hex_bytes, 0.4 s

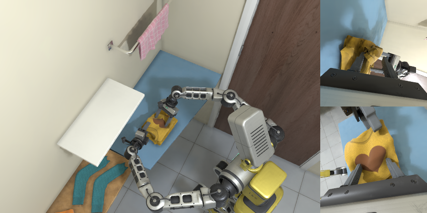R 6 1490 777, -40 82 -41, -72 0 69, 70. L -74 1478 725, 39 31 87, 13 -95 29, 50. Base. Camera 1554, 0 86 50, 100 0 0

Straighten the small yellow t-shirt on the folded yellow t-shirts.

8008008008008008005CD90280E8217F88AC7D88AC800800800
